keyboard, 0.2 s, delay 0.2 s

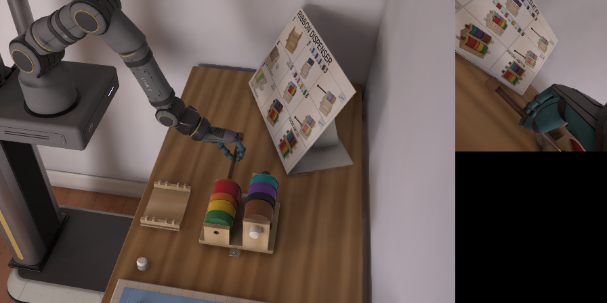R 21 983 981, 34 94 -5, 92 -34 -18, 6, tips 13 28 105, 19 46 106, 4 47 105. Base. Camera 1024, 0 70 71, 100 0 0

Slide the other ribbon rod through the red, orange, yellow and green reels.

> a2 s9 i1 x6
